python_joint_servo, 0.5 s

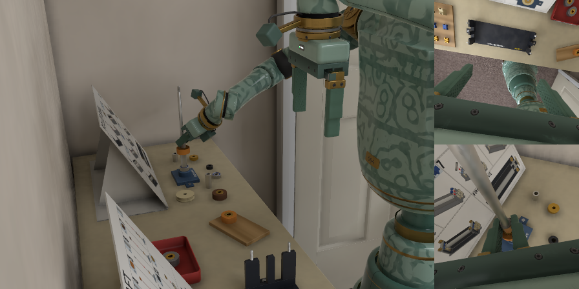R joints 44 54 -60 101 41 -101 -53, 527 -431 125, 51 -56 -65, -74 -67 0, 16. L joints 122 57 -94 108 156 -128 100, 421 278 419, 1 -1 -100, 1 -100 1, 110. Torso joints 368. Base. Camera 722 959 671, -20 -91 -37, -97 23 -4
right.servo_j([0.759, 0.949, -1.042, 1.767, 0.712, -1.758, -0.926])
right.gripper.move(0.016)
left.servo_j([2.135, 0.991, -1.639, 1.891, 2.717, -2.235, 1.738])
left.gripper.move(0.110)
torso.move(0.368)
base.move(0.000, 0.000, 0.000)

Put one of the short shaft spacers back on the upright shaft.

right.servo_j([0.759, 0.953, -1.044, 1.771, 0.709, -1.751, -0.931])
right.gripper.move(0.039)
